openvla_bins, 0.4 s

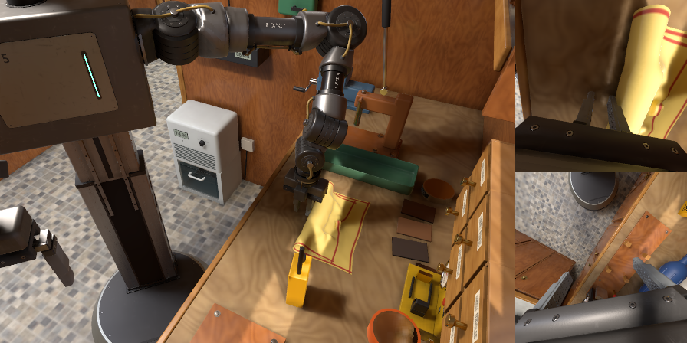R -311 151 452, 0 73 68, 95 -22 23, 110. L 129 107 1005, 0 73 68, 88 32 -35, 24. Camera 785, -1 -73 -68

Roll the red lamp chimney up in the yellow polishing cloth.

128 128 128 128 128 128 255 139 124 116 128 128 128 56
